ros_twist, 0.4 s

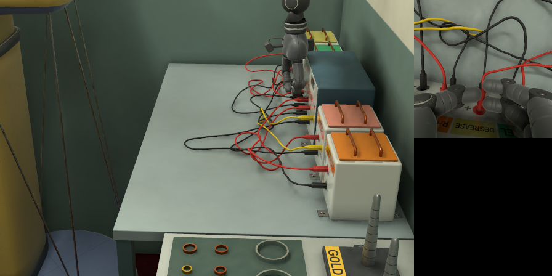R 779 -102 71, 5 0 -100, -10 100 0, 0, tips 0 -14 159, 15 8 160, -15 10 160. Base. Camera 605 -1704 682, -4 90 -43, 100 5 0

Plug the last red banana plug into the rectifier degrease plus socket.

twist: {linear: {x: 0.014, y: 0.000, z: 0.006}, angular: {x: 0.00, y: 0.00, z: 0.00}}
gripper: {position: 0.000}
thumb: {thumb_x: 0.000, thumb_y: 0.000, thumb_z: 0.000}
index: {index_x: 0.000, index_y: 0.000, index_z: 0.000}
middle: {middle_x: 0.000, middle_y: 0.000, middle_z: 0.000}
cmd_vel: {linear: {x: 0.000, y: 0.000}, angular: {z: 0.000}}
